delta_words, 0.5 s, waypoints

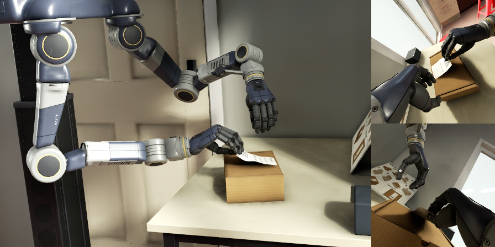R 122 381 1361, 86 51 -6, 51 -86 -3, 0, tips 15 40 124, 21 51 125, 5 52 125, -12 46 121, -27 49 109. L 190 345 1469, 0 100 0, -13 0 99, 36, tips 15 -22 124, 21 -73 125, 4 -73 126, -12 -73 122, -28 -75 109. Base. Camera 498, -2 21 98, 100 7 0

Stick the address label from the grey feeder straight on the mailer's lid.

R left 13 down 22 away 1 tipaway 0t502507498i499493497m500497499r500500500 L right 0 open 1t500500500i500500500r500500500l500500500
